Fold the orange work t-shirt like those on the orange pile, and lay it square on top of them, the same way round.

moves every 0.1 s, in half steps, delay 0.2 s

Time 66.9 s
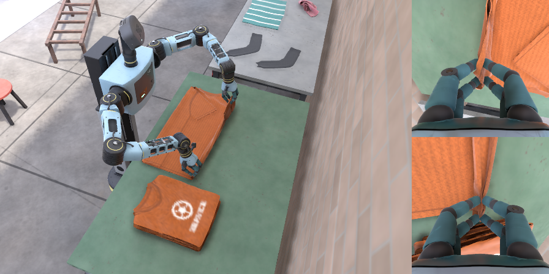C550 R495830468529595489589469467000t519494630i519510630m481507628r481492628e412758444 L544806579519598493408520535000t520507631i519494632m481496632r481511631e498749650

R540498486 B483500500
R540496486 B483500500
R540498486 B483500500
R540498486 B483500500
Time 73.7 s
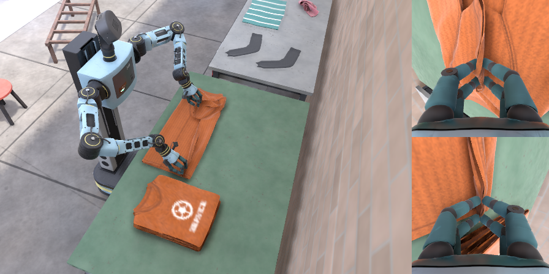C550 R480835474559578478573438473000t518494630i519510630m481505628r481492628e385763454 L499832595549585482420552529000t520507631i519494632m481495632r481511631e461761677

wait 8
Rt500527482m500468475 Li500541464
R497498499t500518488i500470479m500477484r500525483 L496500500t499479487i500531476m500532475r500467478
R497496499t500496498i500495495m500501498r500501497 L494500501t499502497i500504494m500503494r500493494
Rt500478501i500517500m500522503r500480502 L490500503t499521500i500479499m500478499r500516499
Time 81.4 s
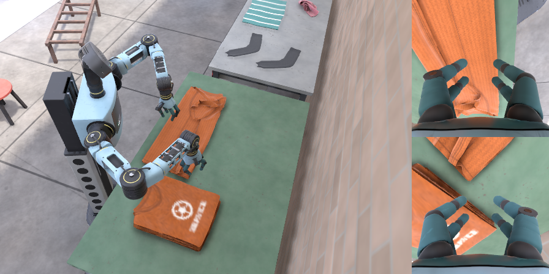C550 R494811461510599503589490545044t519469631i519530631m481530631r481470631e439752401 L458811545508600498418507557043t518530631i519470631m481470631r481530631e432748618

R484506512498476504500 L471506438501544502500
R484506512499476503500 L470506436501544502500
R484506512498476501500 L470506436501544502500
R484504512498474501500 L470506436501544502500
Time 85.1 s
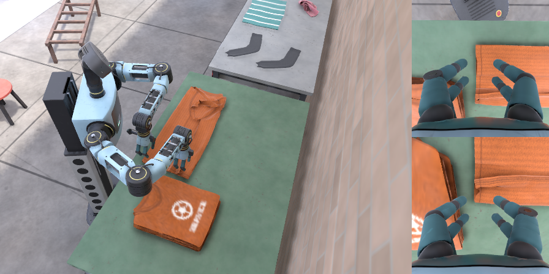C550 R481817472500600500535500594044t519469631i519530631m481530631r481470631e444753405 L435817490500600500534500594043t518530631i519470631m481470631r481530631e452752564

R499574505 L502576511
R499576505 L502578511
R498566504 L502568511
R498552504 L498552508499502498500e501516497
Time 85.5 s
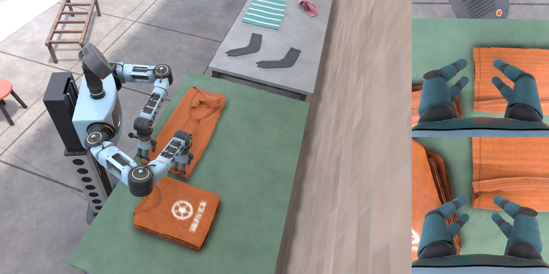C550 R482828472500600500535500594045t519469631i519530631m481530631r481470631e446756407 L435828491500600500534500594043t518530631i519470631m481470631r481530631e452758564

R498532504 L497532506
L498516504
hold
hold
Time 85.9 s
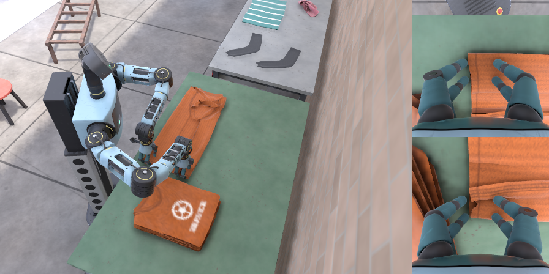C550 R482836473500600500535500594045t519469631i519530631m481530631r481470631e447759408 L435836492500600500535500594043t518530631i519470631m481470631r481530631e452760563

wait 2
R498500501 L498500501
R498502501 L498502501
R498504501 L498504501
L499506503
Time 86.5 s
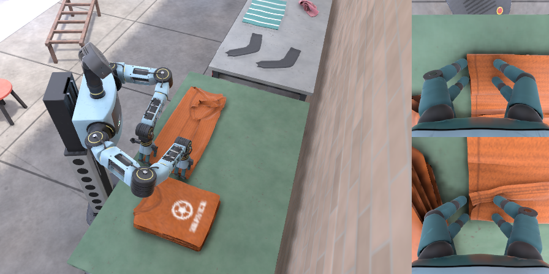C550 R482837473500600500535500594045t519469631i519530631m481530631r481470631e447759408 L435837492500600500535500594043t518530631i519470631m481470631r481530631e452760563

R498502501 L499506503
R498502501 L497506502
L497506502
R497502502
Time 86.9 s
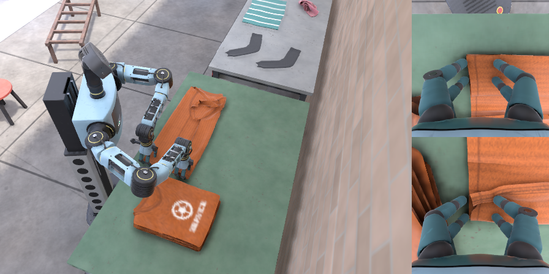C550 R482837472500600500535500594045t519469631i519530631m481530631r481470631e447759408 L435838492500600500535500594043t518530631i519470631m481470631r481530631e452760563

R498504504 L498506501
R499506503
R498506501
R498504501 L498502501500500500500t501501500
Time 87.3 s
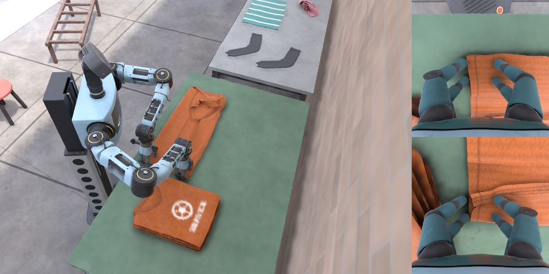C550 R481838473500600500535500594044t519469631i519530631m481530631r481470631e447760408 L435838492500600500535500594043t518530631i519470631m481470631r481530631e452761563

hold
R498502501498500501500i500501501m500501500
hold
Lr500499501
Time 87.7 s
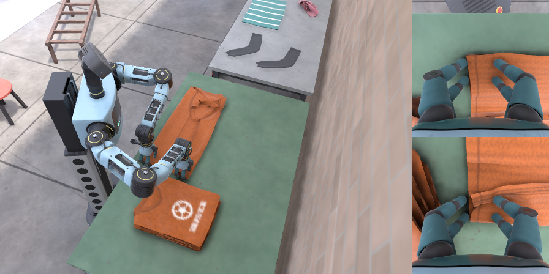C550 R482838473500600500535500594044t519469631i519530631m481530631r481470631e447760408 L435838492501600501535499594044t519530631i519470631m481470631r481530631e452761563

hold
Lt500500501
Rt500505500i500495500m500496500r500505500 Lt499496500i500505500m500505500r500495500
Rm500495500 Lt499495500r500494500
Rt500505500i500495500 Lt500495500i500505500m500505500
Rt500505500i500495500m500495500r500505500 L498504501t500495500i500505500m500505500r500494500
Rt500505500i500495500m500495500r500505500 Lt500495500i500505500m500505500r500494500
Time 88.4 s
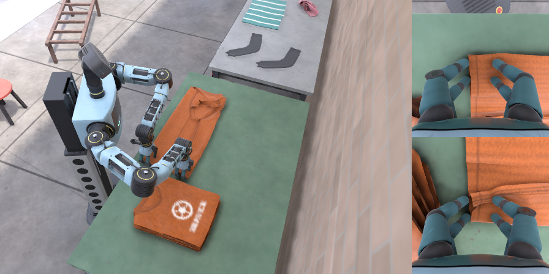C550 R482838473500600500535500594037t519474631i519527631m481527631r481474631e447760409 L435838492501600501535499594036t518526631i519474631m481474631r481527631e452761563

Rt500505500i500495500 Lt500495500i500505500m500505500r500494500
R497504499t500505500i500495500m500495500r500505500 Lt500495500i500505500m500505500r500494500
Rt500505500i500495500m500495500r500505500 Lt500495500i500505500m500505500r500494500
Rt500505500i500495500r500505500 Lt500495500i500505500m500505500r500494500
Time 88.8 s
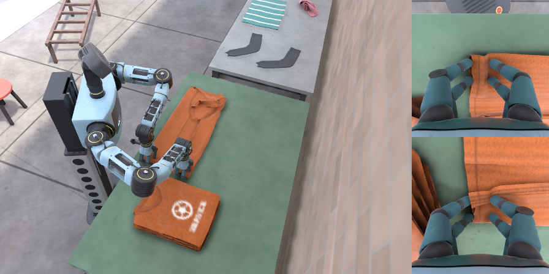C550 R482838473500600500535500594028t519480631i519524631m481523631r481479631e447760409 L435838492501600501535499594026t518522631i519480631m481480631r481522631e452761563

Rt500505500i500501500m500495500r500505500 Lt500495500i500505500m500505500r500494500
R499504498t500505500i500501500m500495500r500505500 L497502499t500495500i500505500m500505500r500494500
Rt500505500m500495500r500505500 Lt500495500i500505500m500505500r500494500
Rt500505500m500495500r500505500 L497504499t500495500i500505500m500505500r500494500
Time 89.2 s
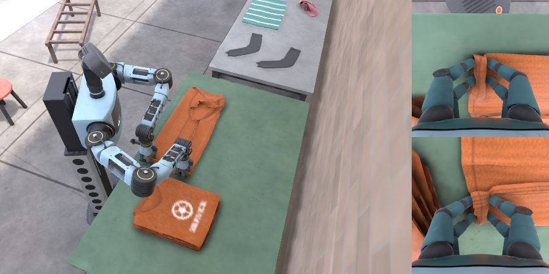C550 R481838473500600500535500594022t519486631i519523631m481519631r481484631e447760409 L435838492501600501535499594016t518517631i519485631m481485631r481517632e452761563

Rt500505500m500494500r500505500 Lt500494500i500505500m500505500r500494500
Rt500506500r500506500 Lt500494500i500506500m500505500r500493500
Rt500506499m500493499r500506499 Lt500499499i500507499m500505500r500493499
Rt500506499m500498499r500506499 Li500508499m500506500r500492499
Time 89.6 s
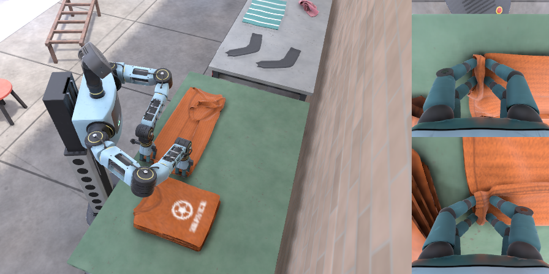C550 R482838473500600500535500594016t519491632i519523631m481517632r481489632e447760409 L435838492501600501535499594010t518513632i519488632m481490631r481512632e452761563

R499502498t500506500r500506500 L497504499i500503499m500507499r500497499
L498504501m500508499
R498504501t500504500r500506500 Lt500494498i500511495m500510495r500489495
R498504501t500502499r500503499 Lt500483492i500528484m500526484r500471484
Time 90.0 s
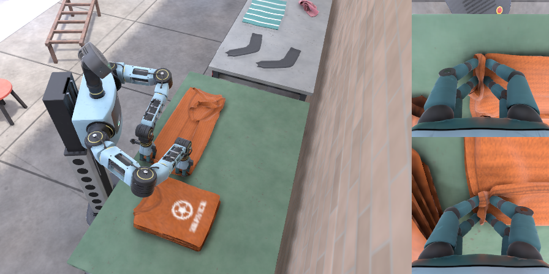C550 R481838473500600500535500594010t519497632i519524631m481516631r481494632e447760409 L435838492501600500535499594010t518515631i519489632m481492633r481512633e452761563

Rt500512494i500482495m500482493r500518491 Lt500473485i500540471m500538470r500458470
Rt500522485i500466484m500466481r500532477 Lt500471482i500541466m500541464r500455464
Rt500527479i500457473m500457469r500540464
hold
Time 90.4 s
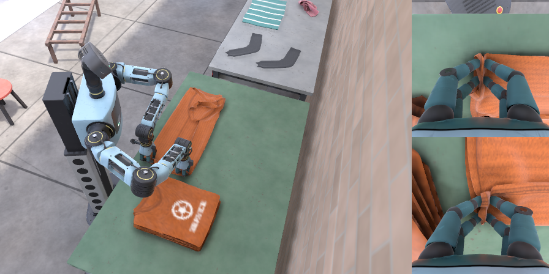C550 R481838473500600500535500594003t519502630i519521630m481515631r481497631e447760409 L435838492501600500535500594003t518512630i519494631m481494632r481510632e452761563

hold
Ri500459474
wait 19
R498494501 L499496503
R499484503 L499486503
R501468506 L500470504498500501500
R503454510497500499500 L501454509498498501500
R505438516496500500500 L501440513497498502500
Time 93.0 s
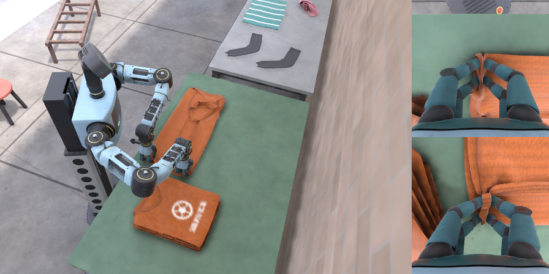C550 R482837473500600500535500594001t519503629i519520630m481514631r481498631e447759408 L435837492500600500535500594003t518512630i519493631m481494631r481510632e452760564

R505430520494500501500 L502430520495498503500
R508426525492500502500e519464528 L506428522495500503500
R508426530492500502500 L509428527493500504500
R511428535490500503500 L509430532493500504500e495468551
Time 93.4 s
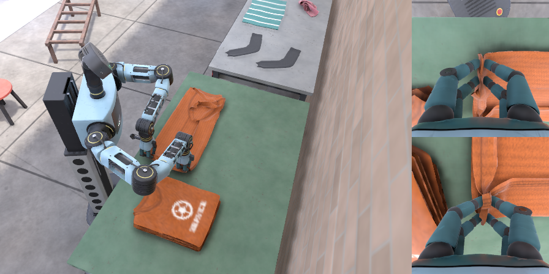C550 R483828475499600498535502594001t519503629i519520630m481514631r481498631e449755411 L436827494499600498534502594003t518512630i519493631m481494631r481510632e453756569

R512430541490500503500 L513432539490500503500
R514432548489500504500 L513434546490500503500
R514438552487500505500 L516438551489500504500
R514444552487500505500 L516446551489500504500
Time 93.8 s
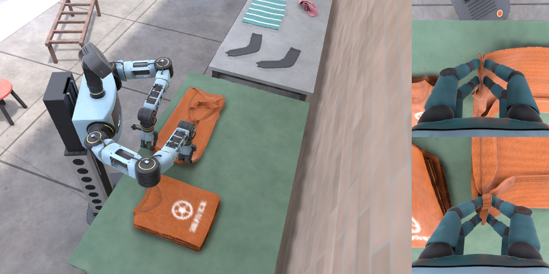C550 R485816480498600493535507593001t519503629i519520630m481514631r481497631e453749418 L438816499497600493534508594003t518512630i519493631m481494632r481510632e452751580

R514454548489500504500 L514454548489500504500
R511464540490500503500 L511466540491500505500
R508474530 L508474530493500504500
R504484519496500500500
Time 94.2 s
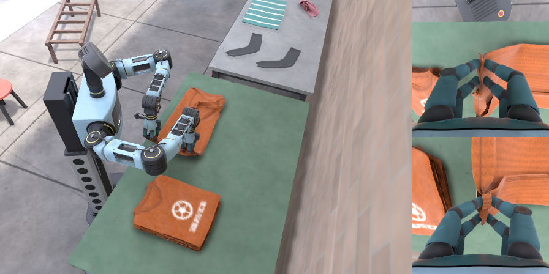C550 R488807488494599486534515593001t519502629i519520630m481514631r481497631e457746428 L441807507495599486534515593003t518512630i519493631m481494632r481510632e449750592

L502492508
hold
hold
Lr500457465
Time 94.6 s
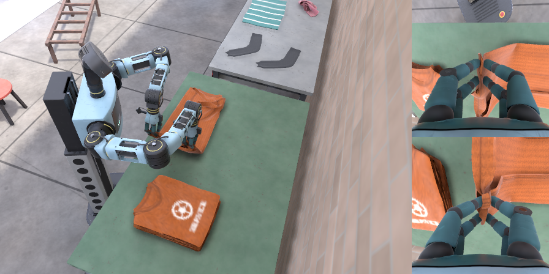C550 R489805491494598484534518592001t519502629i519520630m481514631r481497631e458745432 L442805510494598484534517593003t518512630i519493631m481494632r481510632e447750595

hold
hold
hold
R499500498
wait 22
R501486509 L501486509
R504472519498500501500 L504472519t500473484
R509450532 L509452532497500499500
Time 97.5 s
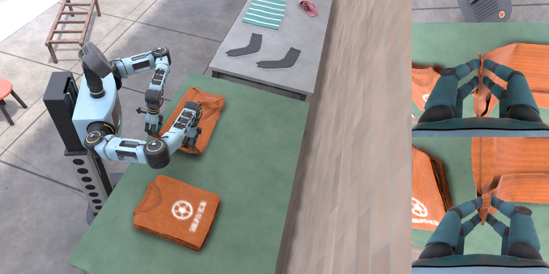C550 R489805491494598484534518592001t519502629i519520630m481514631r481497631e458745432 L442804510493598484534517593003t518512630i519493631m481494632r481510632e447750595

R513436543496500500500 L513438543496500500500
R516424551 L516426548
R517424553496498500500e503466572 L517424550496502500500e470478548
R513432546 L516434544e472480539
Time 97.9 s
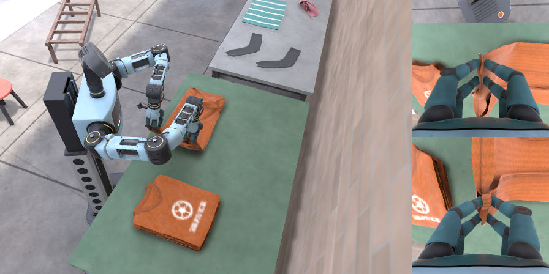C550 R491797496493598482534519592001t519502629i519520630m481514631r481497631e459742439 L444797515494598482534519592003t518512630i519493631m481493632r481510632e444748602

R510448533497500499500 L510448533e479486528
R505468520 L505468520e488494519
Le495496507
R499494503500500500500
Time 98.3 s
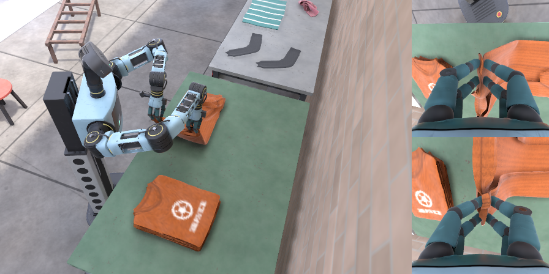C550 R493786503493598480534521592001t519502629i519519630m481514631r481497631e459737448 L447786522493598480534521592003t518512630i519493631m481493632r481510632e440745607

hold
R497498499
hold
hold
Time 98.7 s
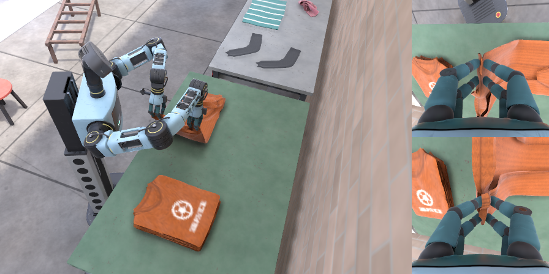C550 R494785504493598480534521592001t519502629i519519630m481514631r481497631e459737449 L447785523493598481534520592003t518512630i519493631m481493632r481510632e440744608

hold
L498498497498500501500
hold
hold
L497500499500500500500
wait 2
B501503500
B505510500
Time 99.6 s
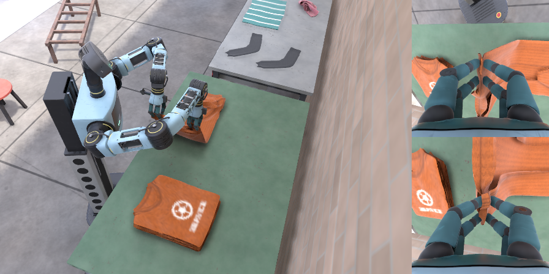C550 R494785504493598480534521592001t519502629i519519630m481514631r481497631e459737449 L447785522493598480534521592003t518512630i519493631m481493632r481510631e440745607

R498498501 B510520500
B515531500
B520540500
B524548500
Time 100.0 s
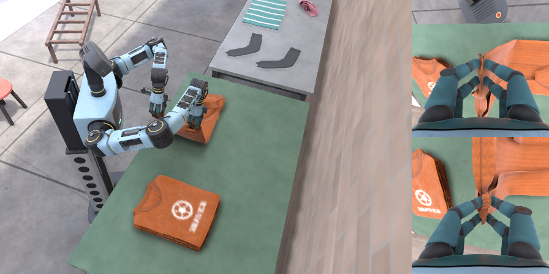C550 R496785509493598481534520592001t519502629i519519630m481514631r481497631e462737457 L449785527493598481534520592003t518512630i519493631m481493632r481510631e443745616

B526554500
B528557499
B529558499
B528558500
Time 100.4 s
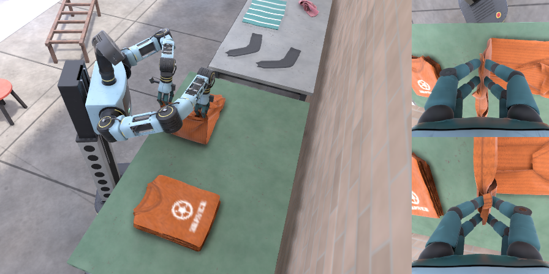C550 R505785532493598480534521592001t519502629i519519630m481514631r481497631e471737480 L458785551493598481534521592003t518512630i519493631m481493632r481510631e452745639

B527556500
B525551500
B522544500
B517536500
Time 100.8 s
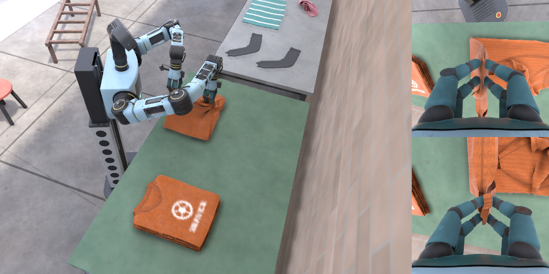C550 R515785558493598480534521592001t519502629i519519630m481514631r481497631e481737505 L468785577493598480534521592003t518512630i519493631m481493632r481510631e462744664

B513526499
B508516499
hold
hold
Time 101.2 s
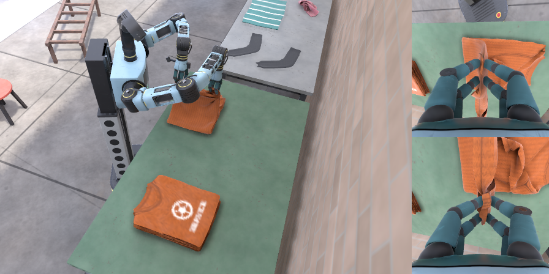C550 R520785573493598480534521592001t519502629i519519630m481514631r481497631e486737517 L473785592493598480534521591003t518512630i519493631m481493632r481510631e467744676

hold
hold
hold
hold
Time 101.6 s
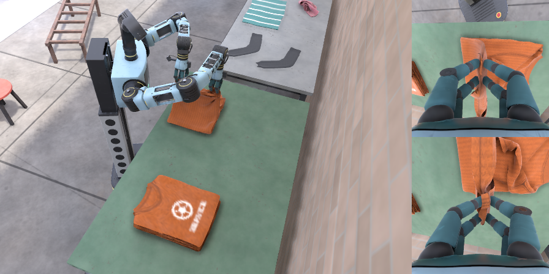C550 R520785572493598481534521592001t519502629i519519630m481514631r481497631e486737518 L473785591493598481535521592003t518512630i519493631m481493632r481510631e467744677

hold
hold
hold
hold
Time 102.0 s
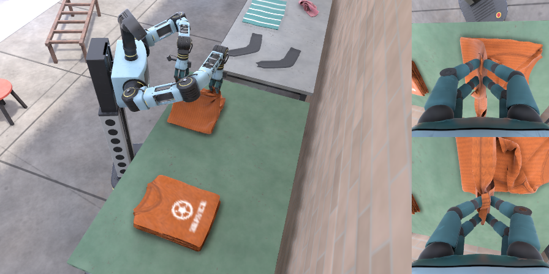C550 R520785573493598480534521592001t519502629i519519630m481514631r481497631e486737518 L474785592493598480534521592003t518512630i519493631m481493632r481510631e467745677

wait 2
R497502499 L497502499
R498514501498500501500 L498514501498500501500
R499530503494500501500 L499530503495500503500
R501554506490500503500 L501554506490500503500
